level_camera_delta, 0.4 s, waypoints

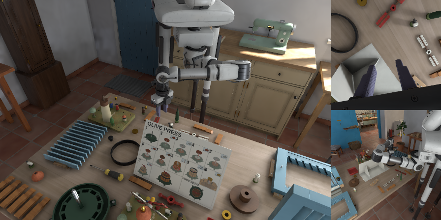R -4 725 845, -1 100 0, 72 0 70, 39. Base. Camera 972, 1 64 77, 100 -2 0

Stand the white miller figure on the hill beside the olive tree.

R631500433501447500499 B500500500
